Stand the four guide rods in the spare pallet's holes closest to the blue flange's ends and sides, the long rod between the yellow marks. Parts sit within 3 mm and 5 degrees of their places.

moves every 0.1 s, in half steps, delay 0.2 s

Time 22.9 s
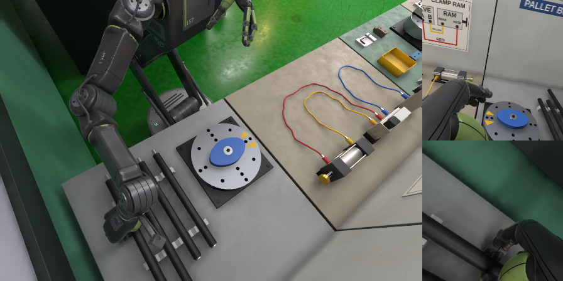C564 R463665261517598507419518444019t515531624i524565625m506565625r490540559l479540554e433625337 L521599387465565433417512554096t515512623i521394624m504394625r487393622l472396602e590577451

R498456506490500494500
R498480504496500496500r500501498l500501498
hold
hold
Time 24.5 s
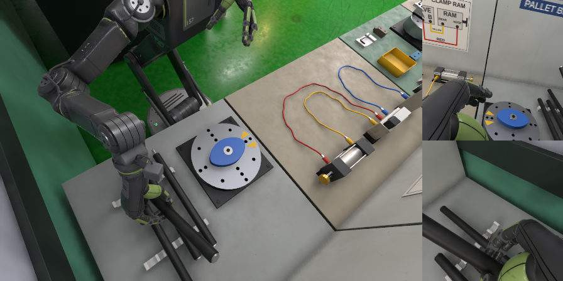C564 R490629273564576493453532418019t515531624i523565625m506565625r490543556l478542551e416617342 L521599387465565432417512554096t515512623i521394624m504394625r487393622l472396602e590577451

R562444533486482468500
R562448533486482468500
R562450533484482468500e500512502
R562454533484482468500e506518500
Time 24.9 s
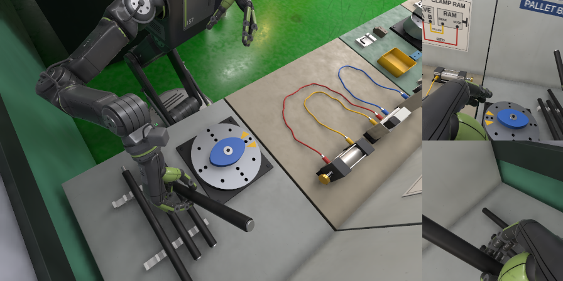C564 R504618280581559496473531409019t514531624i523565625m506565625r490543556l478542551e415618343 L521599387465565432417512554096t515512623i521394624m504394625r487393622l472396602e590577451

R560458533486482468500
R560458537486482468500
R558466539486484468500
R556472541484484468500
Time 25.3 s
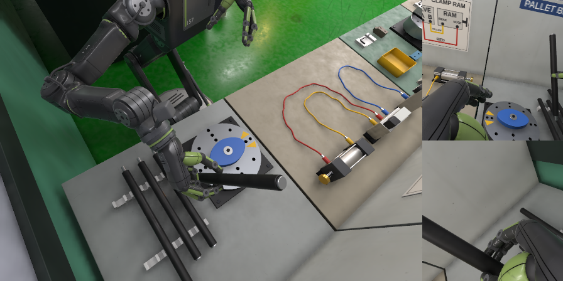C564 R518608287593538502492525403019t514531624i523565625m506565625r490543556l478542551e417622343 L521599387465565433417512554096t515512623i521394624m504394625r487393622l472396602e590577451

R554482545484482470500
R552490549484482468500
R545504552486484470500
R537516552488486474500
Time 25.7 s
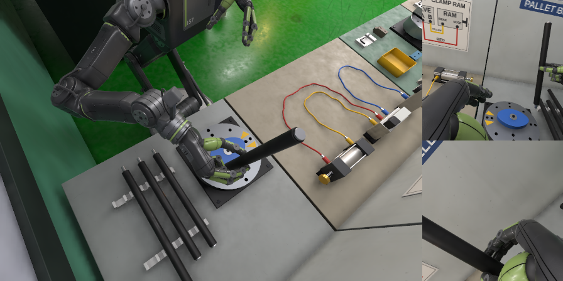C564 R531604297598516512510513401019t514531624i523565625m506565625r490543556l478542551e419630344 L521599387465565432417512554096t515512623i521394624m504394625r487393622l472396602e590577451

R528526546490486478500
R522534538492490482500
R514530524494494488500
R508524516496496494500
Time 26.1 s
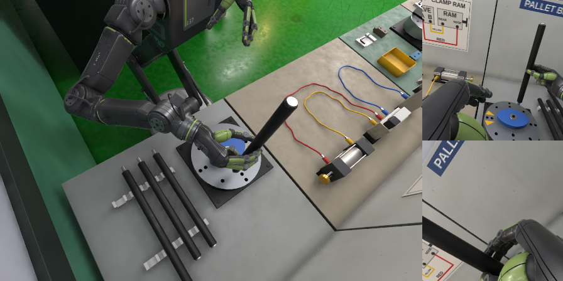C564 R537610306598500520520503402019t514531624i523564625m506565625r490543556l478542551e421641348 L521599387465565432417512554096t515512623i521394624m504394625r487393622l472396602e590577451

R502512508t505521493m500488495
hold
hold
hold
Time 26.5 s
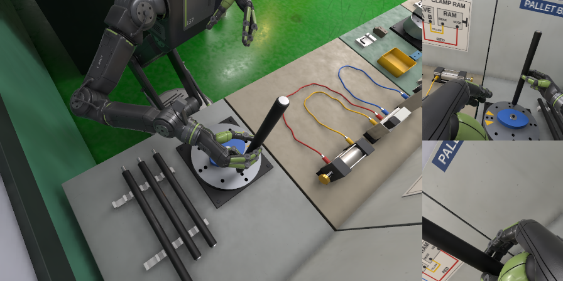C564 R538613307598498522522500402019t514531624i523564625m506565625r490543556l478542551e421644349 L521599387465565432417512554096t515512623i521394624m504394625r487393622l472396602e590577451

R504500514
R508506524
R508510522
R504510514
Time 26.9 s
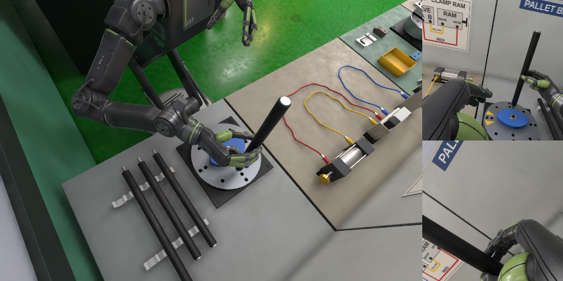C564 R539615309598498522522501402019t515530624i523564625m506565625r490543556l478542551e422646350 L521599387465565433417512554096t515512623i521394624m504394625r487393622l472396602e590577451

R500514508
R500518506
R500510504
hold
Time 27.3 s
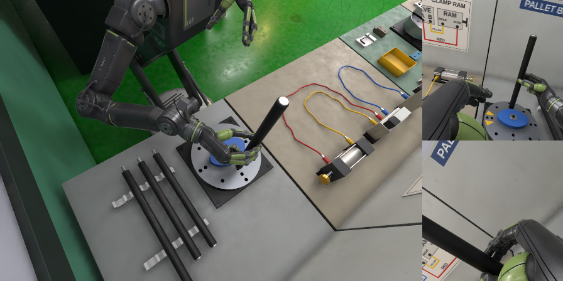C564 R539619311598498522522500402019t514530624i523564625m506565625r490543556l478542551e422649352 L521599387465565432417512554096t515512623i521394624m504394625r487393622l472396602e590577451

hold
R494500496504500496500
R490508490508500494500
R492512494
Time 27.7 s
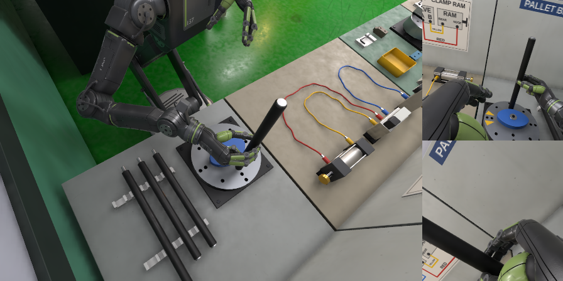C564 R539620310598497522522501402019t514530624i523564625m506565625r490543556l478542551e422649352 L521599387465565432417512554096t515512623i521394624m504394625r487393622l472396602e590577451

R498512502
R502508504
hold
hold
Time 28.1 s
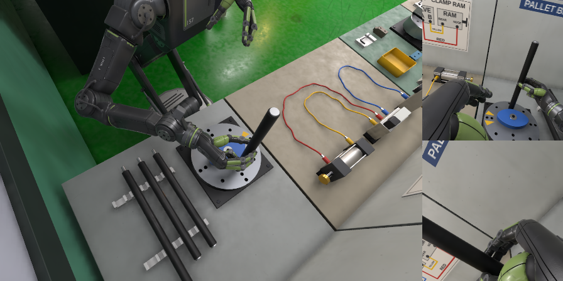C564 R538623309598495522522503402019t514530624i523564625m506565625r490543556l478542551e421650353 L521599387465565432417512554096t515512623i521394624m504394625r487393622l472396602e590577451

Rt505522492
R498498502t504517495i499491498m500491497
Rt501506499i500497499m500497499
Rt500499500i500501500m500501500
Rt500497500i500503500m500503500
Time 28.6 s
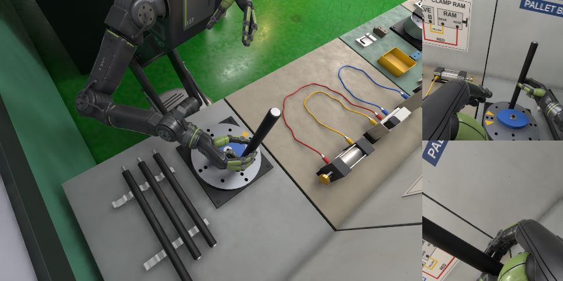C564 R538623309598495522522503402020t515530624i524564625m506565625r490543556l478542551e421650353 L521599387465565432417512554096t515512623i521394624m504394625r487393622l472396602e590577451

Rt500496500i500505500m500505500
Rt500493500i500507500m500507500r500498504l500499504
Rt500495500i500504500m500504500r500499504l500499503
Rm500501500r500498507l501498506
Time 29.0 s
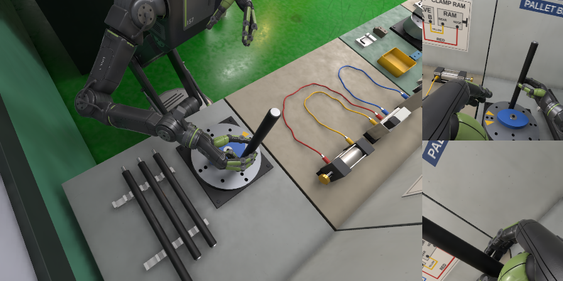C564 R538623309598495522522503402028t515526624i524569625m506569625r490543556l478542551e421650353 L521599387465565432417512554096t515512623i521394624m504394625r487393622l472396602e590577451

R496498502r500499504l500499503
R478500496502502502500r500500503l500500503
R458502490504504506500r500500502l500500502
R446508481506508516500r500500502
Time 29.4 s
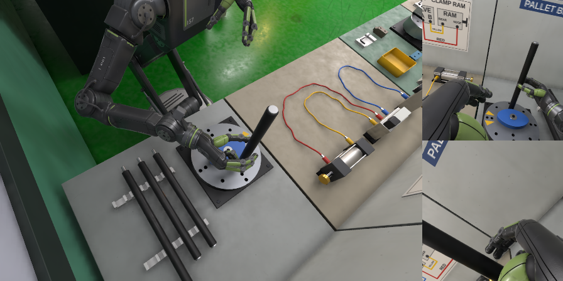C564 R537623309598495521522504402035t515522624i524572625m506572625r490541563l478539557e419648354 L521599387465565432417512554096t515512623i521394624m504394625r487393622l472396602e590577451

R444512473510514524500r500500502
R454514470512518528500r500500502l501500501
R464516470514518530500
R470516468514518530500r500499501
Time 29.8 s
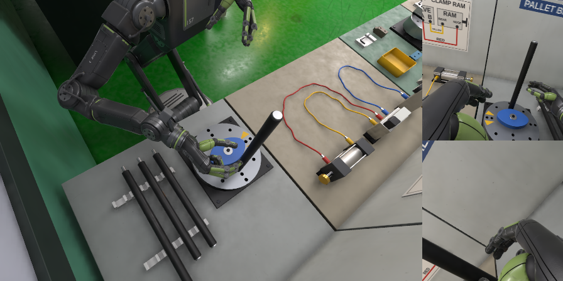C564 R526626303599507513512513402035t515522624i524572625m506572625r490541565l478539558e410640354 L521599387465565432417512554096t515512623i521394624m504394625r487393622l472396602e590577451

R472516468514518530500
R470518468514518530500
R466516466514518530500
R466516466512518530500
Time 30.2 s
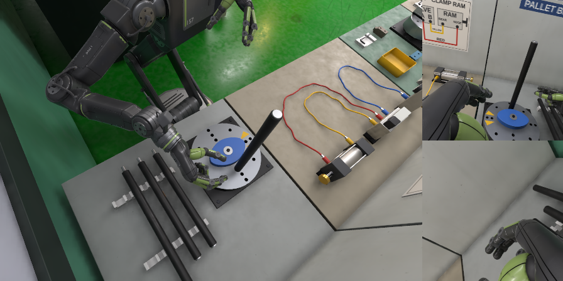C564 R519631295596529502495524403035t515522624i524572625m506572625r490540566l479539559e408631351 L521599387465565432417512554096t515512623i521394624m504394625r487393622l472396602e590577451

R466518464512518530500
R464518464514516532500
R464518462514516532500
R464518462514518530500
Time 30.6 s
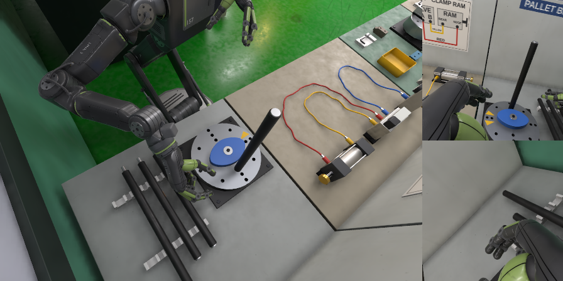C564 R511637286586550493475531408035t515522624i524572625m506572625r490540566l479539559e411626347 L521599387465565432417512554096t515512623i521394624m504394625r487393622l472396602e590577451

R464518464514518530500
R464518464514518530500
R462518462512518532500
R462518462512518532500
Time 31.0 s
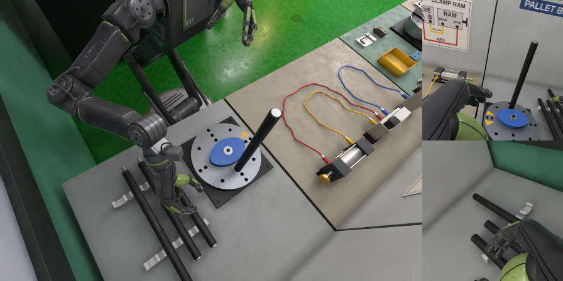C564 R502642277572569490456533416035t515522624i524572625m506572625r490540566l479539559e420627343 L521599387465565432417512554096t515512623i521394624m504394625r487393622l472396602e590577451

R462518460512518530500
R460518458514518530500
R458520458514518532500
R460522462512518530500
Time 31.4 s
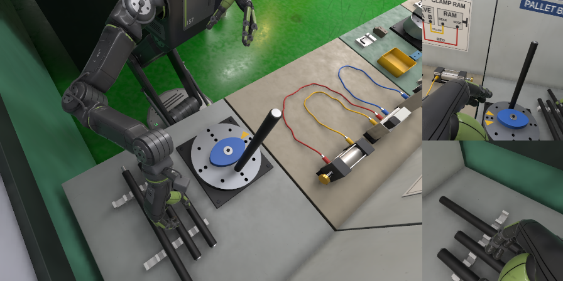C564 R493648268552585490439529427035t515522624i524572625m506572625r490540566l479539559e431627338 L521599387465565432417512554096t515512623i521394624m504394625r487393622l472396602e590577451

R466526466510516528500
R474526476508514524500e542484488
R482522486506510518500e528482492
R490512494e514490494
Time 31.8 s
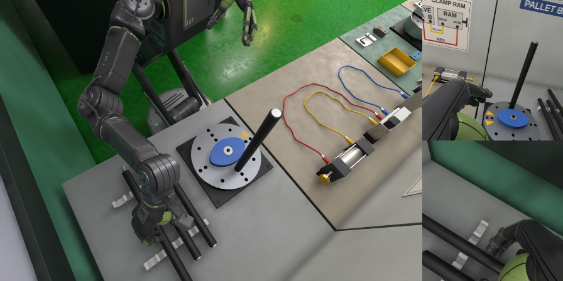C564 R484654259532595494425522438035t515522624i524572625m506572625r490540566l479539559e441624335 L521599387465565432417512554096t515512623i521394624m504394625r487393622l472396602e590577451

R498502500500502502500
hold
hold
R498512508508500506500
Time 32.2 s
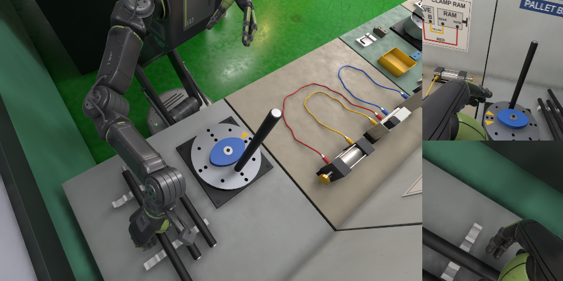C564 R482657257526596495421519441035t515522624i524572625m506572625r490540566l479539559e443623334 L521599387465565432417512554096t515512623i521394624m504394625r487393622l472396602e590577451

R494530512514500512500e520492496
R494538510514498512500
R494540508512500508500
R496534508508500504500
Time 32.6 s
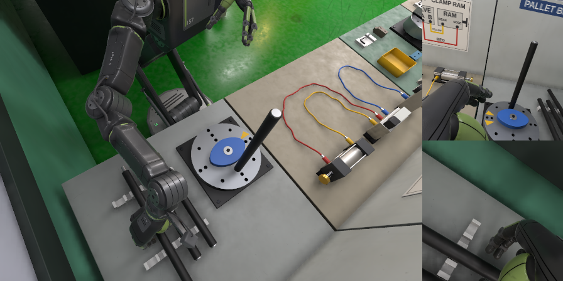C564 R481662259520598502420518443035t515522624i524572625m506572625r490540566l479539559e446622334 L521599387465565432417512554096t515512623i521394624m504394625r487393622l472396602e590577451

R496524506502500502500
R498512504
hold
hold
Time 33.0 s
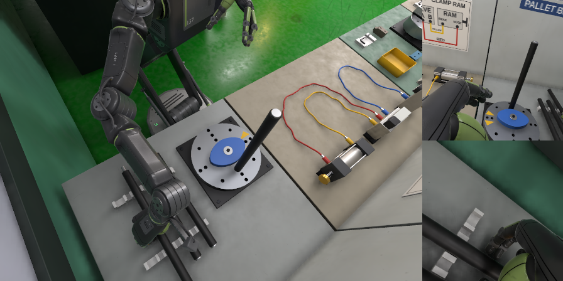C564 R480669260518598507420519443035t515522624i524572625m506572625r490540566l479539559e447624334 L521599387465565432417512554096t515512623i521394624m504394625r487393622l472396602e590577451

Rt500504500i500495500m500495500
hold
Rt500504500i500495500m500495500
Rt500504500i500495500m500495500
Ri500495500m500495500
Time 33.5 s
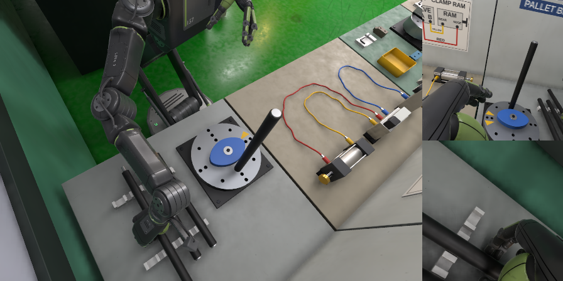C564 R480669260518598507420518443027t515525624i524567625m506567625r490540566l479539559e448624334 L521599387465565432417512554096t515512623i521394624m504394625r487393622l472396602e590577451

Rt500503500i500499500m500500499
Rt501500500i500498499m500499499
Rt501509498i499494498m500495498r500500498l500500499
Rt502518495i498489497m499490497r500500497l500500497
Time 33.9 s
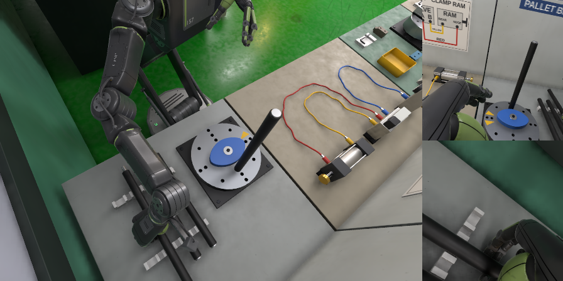C564 R480669260518598507420518443023t515528624i524565626m506565625r490540566l479539559e447624334 L521599387465565432417512554096t515512623i521394624m504394625r487393622l472396602e590577451

Rt502523492i498487496m499488496r500500497
Rr500500497l501501497
R500494504t502523492i498487496m500488496r500500497
R500488504r500500497l501501498
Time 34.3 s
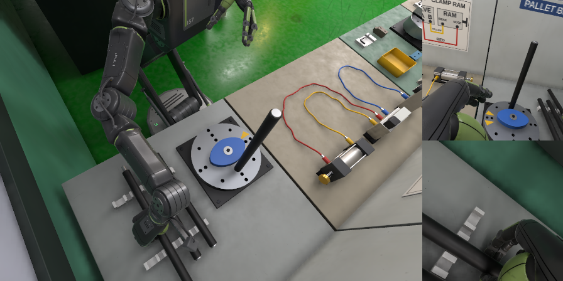C564 R480669260518598507420518443019t515530624i524564625m506564625r490540563l479540556e447624334 L521599387465565432417512554096t515512623i521394624m504394625r487393622l472396602e590577451

R500472502t502522492r500500497l500500498
R500454502m499488495l500500498
R498442504492500496500r500501497l500500498
R498438506488500492500 L500498506
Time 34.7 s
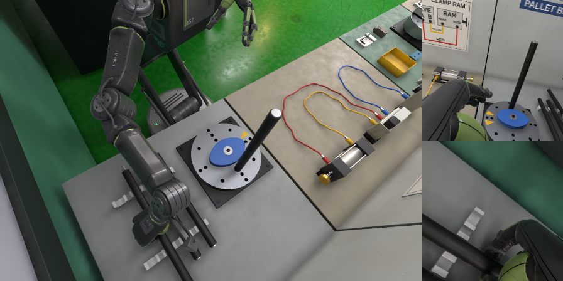C564 R481667260518598507420519443019t515530624i523564626m507563626r490540560l479540554e448622334 L521599386465565433417512554096t515512623i521394624m504394625r487393622l472396602e590577451

R496458506492500494500
Rr500501499l500501499
hold
hold
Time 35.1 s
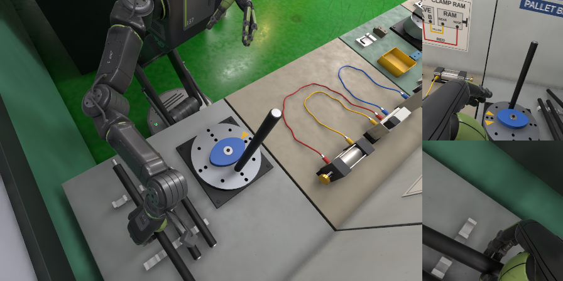C564 R480658260521598502420518442019t515530624i523564626m506563625r490541557l479541552e443620334 L521599387465565432417512554096t515512623i521394624m504394625r487393622l472396602e590577451

Rr500501499
hold
R500502504500500500500
R500520502504500502500
